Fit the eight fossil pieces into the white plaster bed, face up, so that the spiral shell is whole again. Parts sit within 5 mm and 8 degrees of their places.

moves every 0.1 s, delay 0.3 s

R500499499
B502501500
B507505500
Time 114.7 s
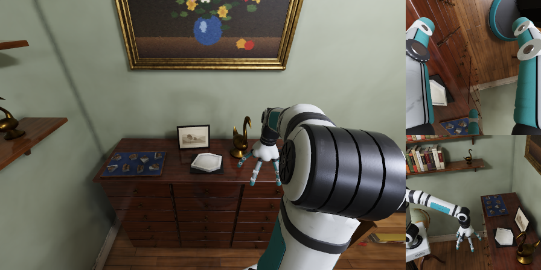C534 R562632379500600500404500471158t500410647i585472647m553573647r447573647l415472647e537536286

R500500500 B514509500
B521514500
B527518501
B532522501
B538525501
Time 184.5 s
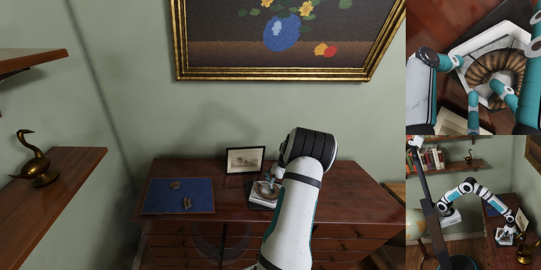C534 R602686403500600500400500509054t500465645i605466636m520528645r479528645l397467638e563564329

R446499489500497500500t500496502i509497492m503504502
R442499488500498500500i504498496l496499496
R441499488500498501500i502499498l498499498
R442499488500497501500
R443499489500497501500
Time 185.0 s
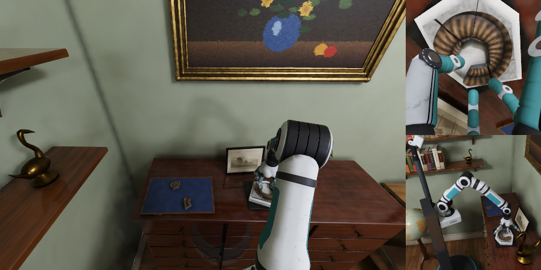C534 R582682400501600500400501505051t500466646i611464631m520527646r480527646l389464631e553556325

R442499489499497501500
R442499489499497500500
R442499489500497500500
R443499488500497501500
R443499488500497501500
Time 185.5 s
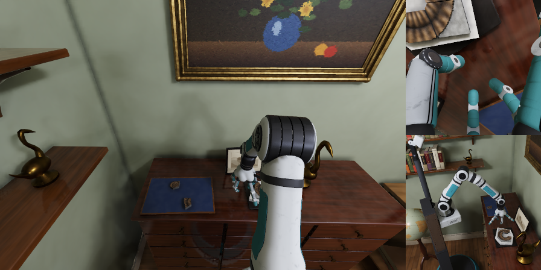C534 R549682395500600500400500500052t500466646i613463629m520527647r480527646l387463629e539550321

R443499489500497501500
R443500489500497501500
R443500489500498501500
R443501489500498501500
R446505489500497501500
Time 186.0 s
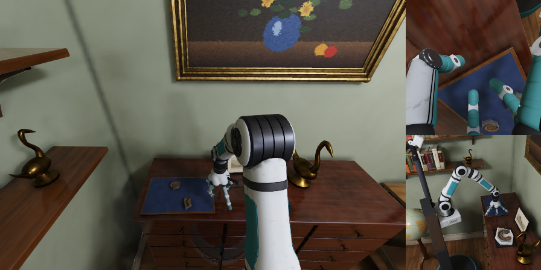C534 R517682390501600500400501494052t500466646i613463629m520527647r480527646l387463629e527548317

R454512491500497501500
R463517494
R477516495500499501500
R489510497
R498504498
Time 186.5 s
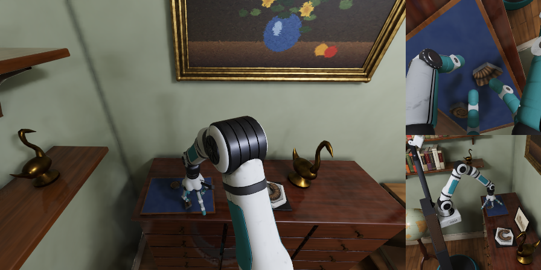C534 R487685385501600500401501489052t500466646i613463629m520527647r480527646l387463629e514550318

R501501499
hold
hold
hold
hold
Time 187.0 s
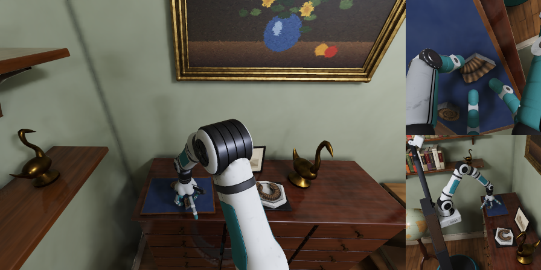C534 R480690384500600500401500488052t500466646i613463629m520527647r480527646l387463629e510553320

R503499500
hold
R503499500
hold
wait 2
R501505498
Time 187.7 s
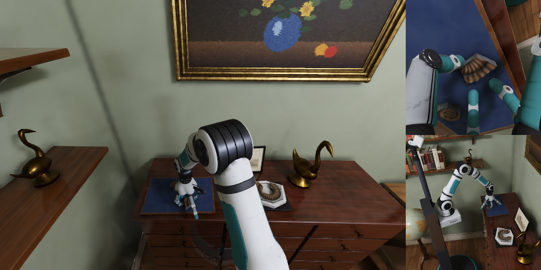C534 R480690384500600500401500488052t500466646i613463629m520527647r480527646l387463629e510554320

R501510498t500501500m499499500r501499500
R501509498t500504500m497497500r503497500
R501505499t500506500m496495500r504495500
Rt500508500m495493500r505493500
R502500499t500509500m494492500r506492500
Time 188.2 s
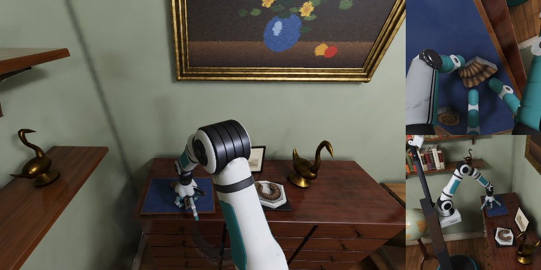C534 R480693384500600500401500488051t500466646i613463629m520527647r480527646l387463629e510555321

Rt500503500m499499500r501498500
Rt500502498i498501502m499498498r501498498l501501501
Rt500506496i494502505m497495496r503495496l504502504
R501499500t500509495m495492496r505493496l507502506
R501493500i494502505m496494497r504494497
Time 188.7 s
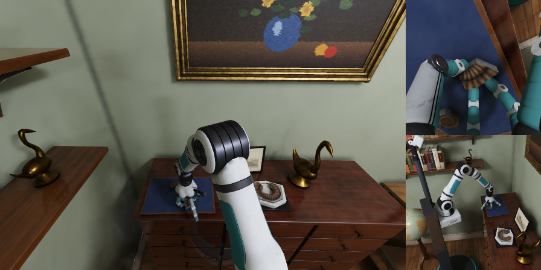C534 R480694384500600500401500488037t500474647i613463629m515522647r485522647l387463629e509555322

R502485499t500509496i494502505m496493497r504493497l506502505
R507477500500503500500i494502505l506502505
R515473502500506500500i494502504l506502505
R528477506500512500500i494502504l505502504
R539484509500517500500i494502504
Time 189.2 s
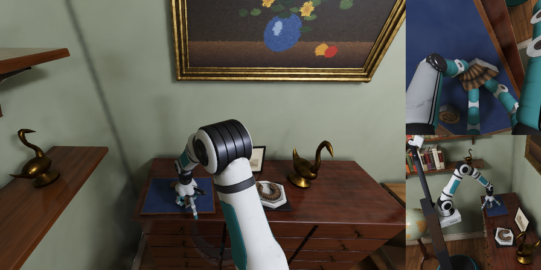C534 R480690384500600500401500489035t500474646i604466636m515521646r486521646l395466636e510554321

R548492511500522500500i493502504
R554497512500524500500i494502504
R556499512500525500500
R557499512500526500500i497501502
R557499512500525500500i499500500
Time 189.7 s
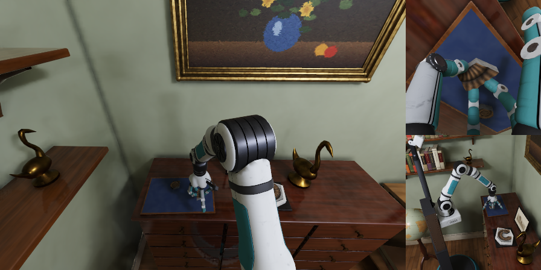C534 R500682388500600500402500520035t500474646i595469642m515521646r486521646l400468640e519549317

R556499513500525499500
R556499512500525499500
R556499512500525499500i498501501r503493497
R556499512500526499500
R556499512500525500500
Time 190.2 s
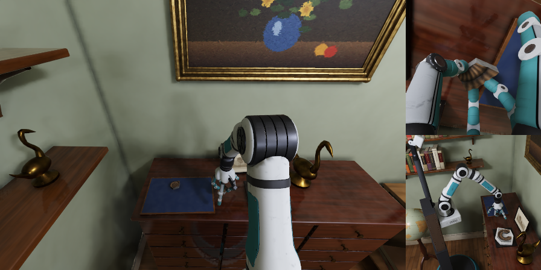C534 R531682395500600500423500564035t500474646i592470644m515521646r486521646l401468640e531549320

R555499512500525500500
R555499512500525499500
R555500512500525499500
R555501512501525499500
R550504510501523499500
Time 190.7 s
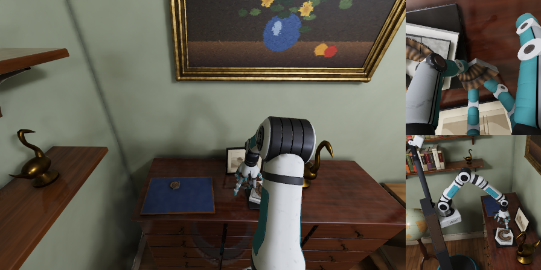C534 R561682401499600499463500593035t500474646i590471645m514520646r485520646l401468640e544554324

R542507509500519499500
R529506506500513499500
R516504503501508500500
R506501500501504500500
R501499499
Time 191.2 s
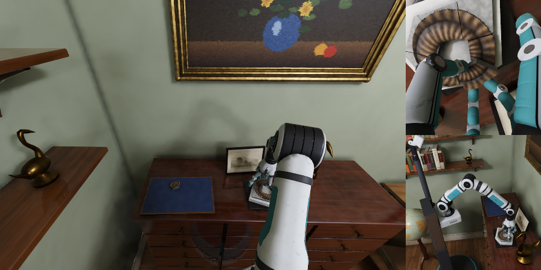C534 R588684407500600499504501600035t500474646i590471645m514520646r485520646l401468640e556562330

hold
hold
hold
hold
R498499498
hold
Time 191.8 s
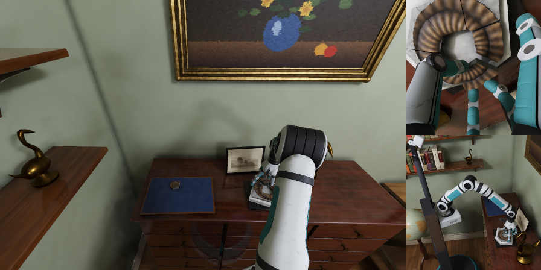C534 R591685408500600500509500600035t500474646i590471645m514520646r485520646l401468640e559564331

R499498499
hold
hold
R499500498i499500500m497492497
R499502498
R499504499
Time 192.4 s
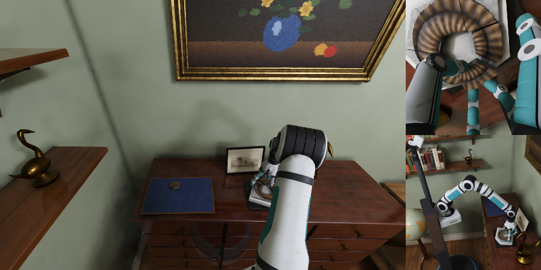C534 R591685408500600500509500600035t500474646i590471645m514520646r485520646l401468640e558564331

R499504499
R499504496
R500504494
R500506495
R499507498
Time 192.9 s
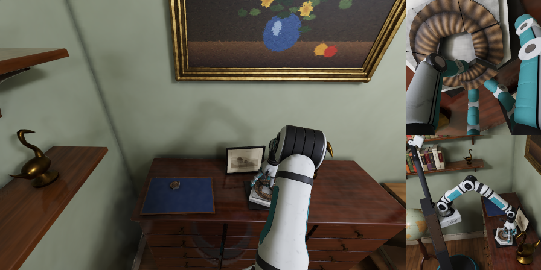C534 R591687408500600500509500600035t500474646i589471645m515520646r485520646l401468640e559564331

R499505501
R500502502
hold
R500499499t500507497m498495498r502495498
Rt500502499m499498499r501498499
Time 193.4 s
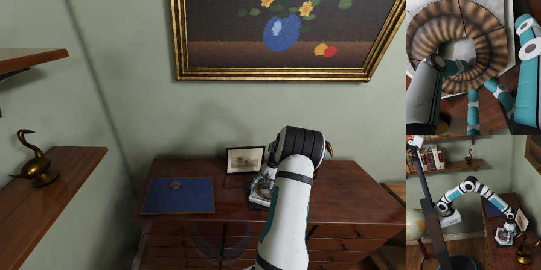C534 R590691407500600500509500600035t500474646i589471645m515520646r485520646l401468640e559566332

R499499499t500499500m500501500r500501500
hold
Rm501501500r499501500
Rt500499500m501501500r499501500
Rm502501500
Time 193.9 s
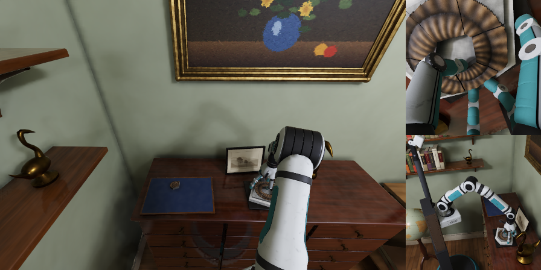C534 R590691407500600500509500600037t500472646i589471645m515521646r485521646l401468640e559566333

Rm502501500
Rm501501500
Rt500501500
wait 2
R500493498
R499486498t500499500r499501500
R496479499t500495500i504499498m503504500r497504500l498499498
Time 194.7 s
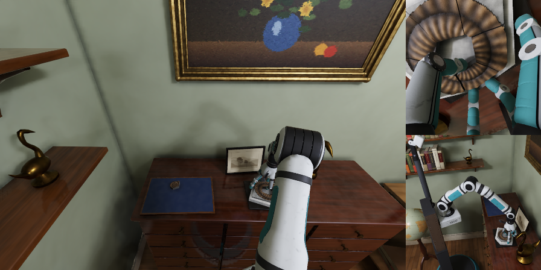C534 R590691408500600500509500600040t500472646i589471645m517523646r484522646l401468640e559566333

R491478499500501500500t500491500i513496493m505508500r494507500l494498495
R480484499500503500500t500490500i513496492m506509500r494508500l491497493
R468492499500505500500i513496492r495506501l491497493
R457497500500506500500i512496491l494498495
R448499499500507500500i510497492l493498493
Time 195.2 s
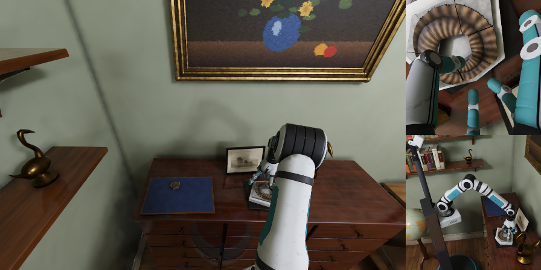C534 R588683408500600500510500599052t500466646i596469641m520527646r480527646l400468640e557562330

R444498499500508500500l494498494
R444499499500508500500i504499497r500501500
R445499499500508501500
R445499499500508501500
R445499499500507501500
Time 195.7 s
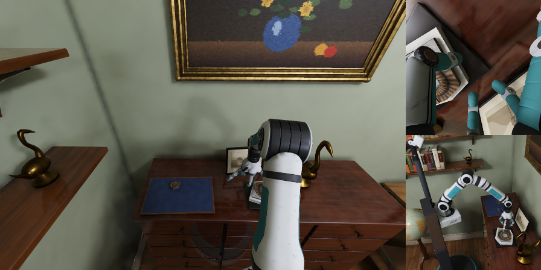C534 R561682408501600500523500597063t500461646i611464631m523532646r477532647l389464631e546558329

R444499499500507501500
R445499500500508500500
R445499500500508500500
R445499499500508501500
R445499499500508501500
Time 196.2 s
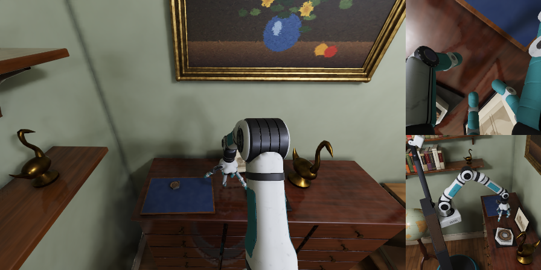C534 R530682409500600500538500593063t500461646i613464629m523532646r477532647l388464629e533556328

R446500499500508501500
R445499500500507501500
R445499500500507501500
R446500500500508501500
R446502500500508501500
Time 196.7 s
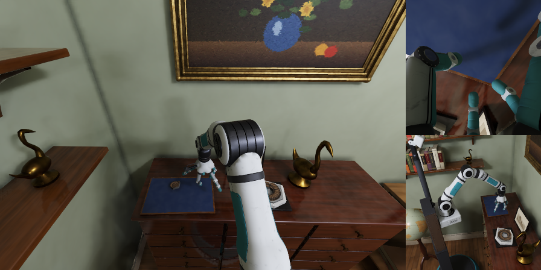C534 R499682410500600500552500585063t500461646i613464629m523532646r477532647l388464629e520558330

R448505499500507500500
R456511499501506500500
R465517500501505501500
R479515500500503501500
R490510499500502501500
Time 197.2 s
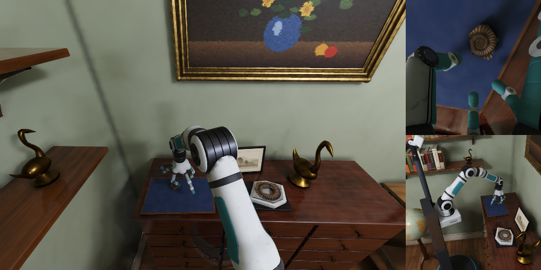C534 R469684411501600500564500577063t500461646i613464629m523532646r477532647l388464629e506565332

R497504499
hold
hold
hold
hold
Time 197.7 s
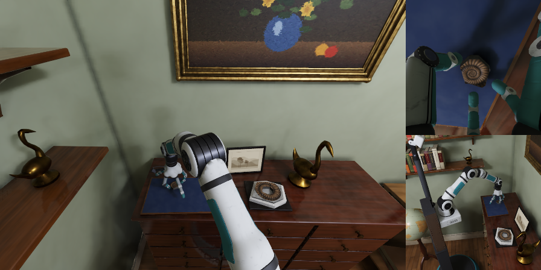C534 R460690411500600500567500574063t500461646i613464629m523532646r477532647l388464629e500572335

R503499500
R504499500
hold
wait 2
R501504500
R501509500t500501501m500499501r501498500
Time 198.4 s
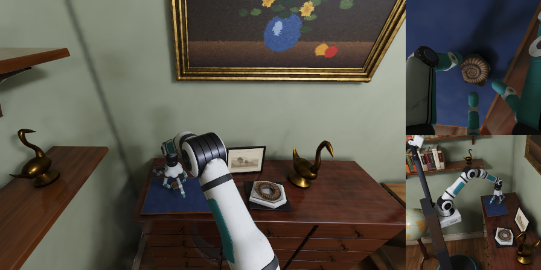C534 R461690411500600500567500574063t500461646i613464629m523532646r477532647l388464629e500572335

R502509499t500504501m498497501r502496500
R502505499t500506500m497495500r503495500
Rt500508500m495493500r505494500
R501500499t500509500m494492500r506492500
Rt500505500m497496500r503496500
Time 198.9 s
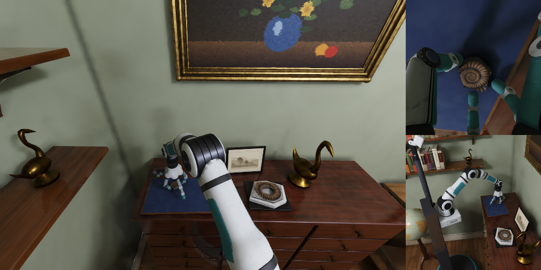C534 R461694411500600500567500574059t500463647i613464629m522531647r478530647l388464629e500573336

Rt500503499m499498499r501498499
Rt500507496i498501502m497495497r504495497l501500502
Rt500511495i494502505m494492496r506492496l504501503
Rt500512495m494491496r507491496l506502505
R502498499i494502505l506502505
R502492499i494502505l506502505
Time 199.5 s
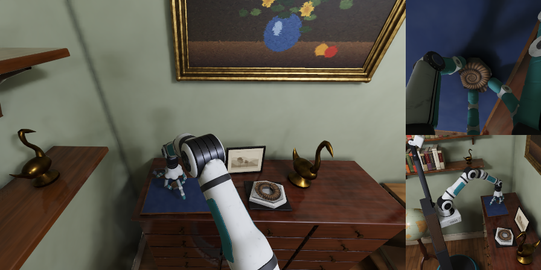C534 R461694411500600500567500574048t500469647i612464630m519526647r481526647l388464629e500574336

R502485499500499500500i494502505m493492496l506502505
R507477499500496500500i494502504l506502504
R515473498500492500500i494502504l506502504
R529477497500484500500i494502504r506492496l507502504
R542485496500476500500i494502504l507502504
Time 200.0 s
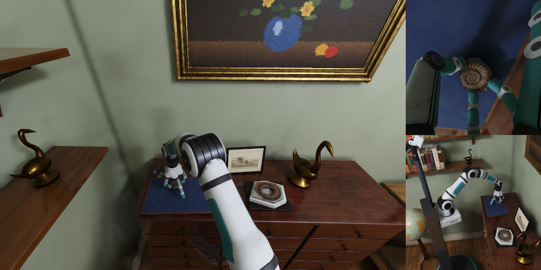C534 R461691411500600500567500574047t500469647i603467637m519526647r482526647l396466637e500572335

R551492495500471500500l507502504
R557497495500467500500i498500501l506502503
R559499494500465500500
R559499494500465500500
R559499494500465499500
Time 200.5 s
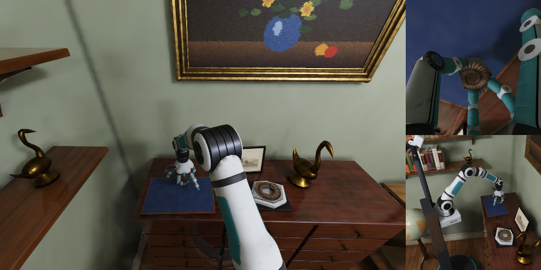C534 R478682409500600500536500593047t500469647i595470643m519526647r481525647l406469642e510562330

R559499494500465499500i499501500l501501501
R559499494499466499500
R559498494500466499500i498501501
R559499494500465500500i497501501r507492496
R559499494500465500500
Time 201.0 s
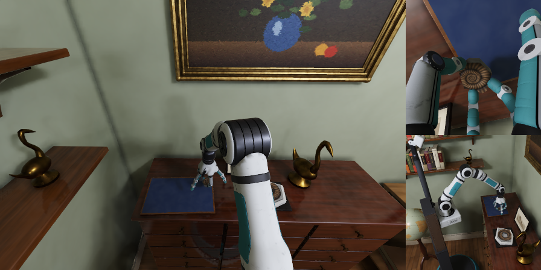C534 R510682406499600500470500595047t500469647i594469643m519526647r481525647l410471644e524555327

R559499494500465499500
R558499494500465499500
R558499494500465499500
R558499494500465499500
R558499494500465499500
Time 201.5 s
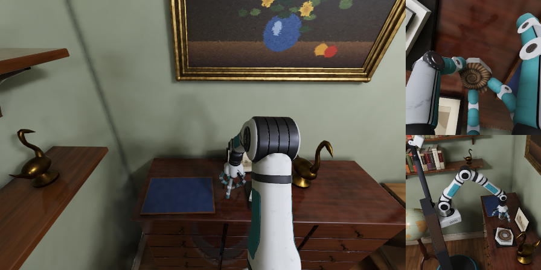C534 R543682402499600500418499557047t500469647i590471645m519526647r482526647l411471645e537553325

R557500494500465499500
R552503494500469500500
R544506495500474500500
R531506496500481499500
R518504497501488499500
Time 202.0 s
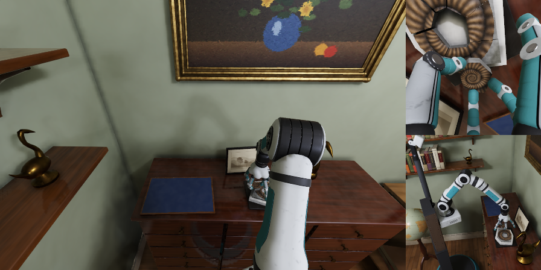C534 R575682399500600500400500493047t500469647i590471645m519526647r482526647l411471645e550555324

R507501498
R501499498500499499500
hold
hold
hold
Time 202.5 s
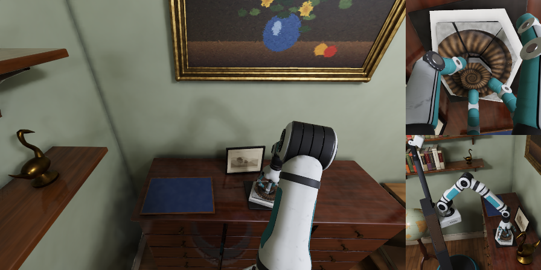C534 R590685397500600500407500462047t500469647i590471645m519526647r482526647l411471645e557558325

hold
hold
R498499498
hold
R499498499
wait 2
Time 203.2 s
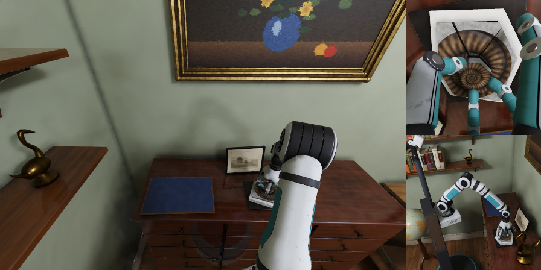C534 R589685397500600500407500462047t500469647i590471645m519526647r482526647l411471645e557558325

R500500499
R500502499
R500504499
R500504499
R500504499
R500504499
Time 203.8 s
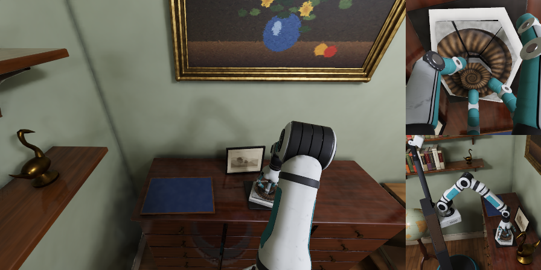C534 R589686397500600500407500462047t500469647i590471645m519526647r482526647l411471645e557558325

R500503498t500509496i499500501m494493496r506493496
R500501498t500507497i499500500m496495497r505495497
R499500499t500502499i499500500m499498499r502498499
Rt500499500i501500500m500500501r500500501
Rm500501500r499501500
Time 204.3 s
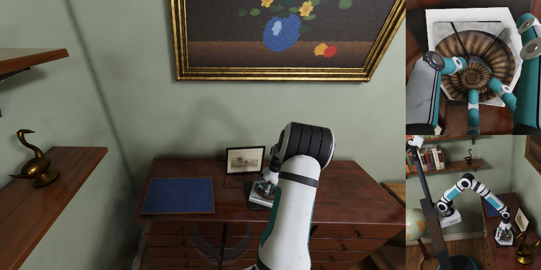C534 R589688397500600499407500462047t500469647i590471645m519526647r482525647l411471645e558559327

Rm500501500r499501500
Rt500500499m500502500r499502500
Rt500497500i499500500m502503500r498503500
Rm502504500r497504500
hold
Rm502503500r498503501
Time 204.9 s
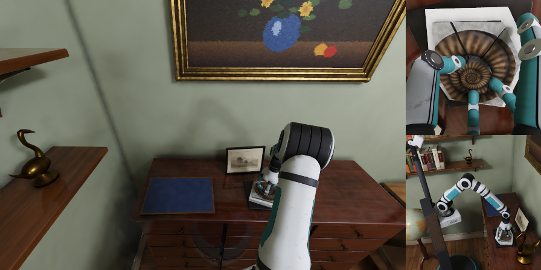C534 R589689398500600500407500462050t500467647i591471645m520527647r481527646l411471645e558560327

Rr498502501
Rm501502500
Rt500499500m500500501
Rm499499500
Rt500499500m499498500
R500499499m499498500r499502501
R500493499m499498500
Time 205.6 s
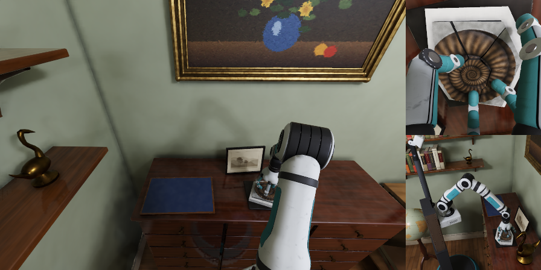C534 R589689397500600499407500462058t500464647i590471645m522531647r478530646l411471645e558560327

R500486498t500498500i506498497m501501500r498504501l494498497
R502478495t500494500i513496492m503504500r497504500l487495492
R505473491t500491500i516495490m505507500r496506499l485495491
R510470482t500490500i515495490m506509500r495507499l485495490
R516470471t500489500i511496492m507510500r494508500l489496492
R524470462i507498494l493498494
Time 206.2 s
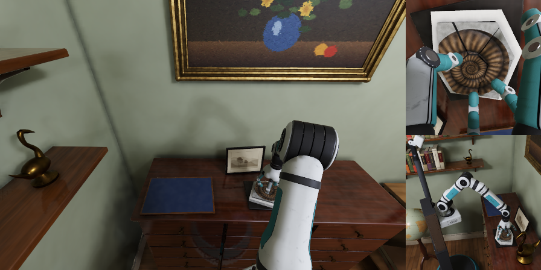C534 R590682396500600500407500462064t500460647i598468640m523532647r476533647l403468641e557557324

R528472455i503499497r497504500
R530480452l497499497
R530488452i503499497
R527494456
R523498463
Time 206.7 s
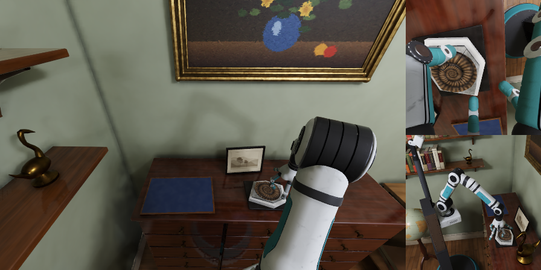C534 R602666378500600500407500462088t500448647i610464632m530542647r470542647l390465632e556547309

R516500474
R509500484
R504499493
hold
R499500500500500500500
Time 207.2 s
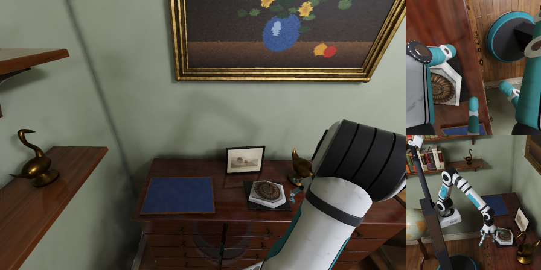C534 R613664358500600500407500462089t500447647i611464631m531542647r469543647l389464631e557542298

hold
hold
hold
hold
hold
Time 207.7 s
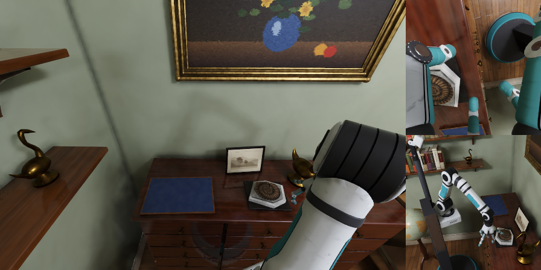C534 R614664357500600500407500462089t500447647i611464631m531542647r469543647l389464631e557542297

hold
hold
hold
